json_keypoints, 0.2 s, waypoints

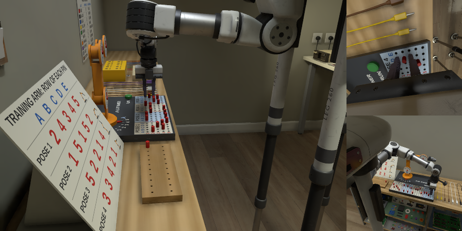R 575 -389 44, 0 -1 -100, -100 0 0, 23. Camera 610 815 430, -11 -92 -37, -99 11 1
{"arm": {"points": [575.4, -388.4, 163.9, 596.7, -389.0, 43.9, 554.1, -389.1, 43.9]}}

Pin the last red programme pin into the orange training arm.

{"arm": {"points": [575.8, -386.5, 183.9, 597.1, -387.1, 63.9, 554.5, -387.1, 63.9]}}
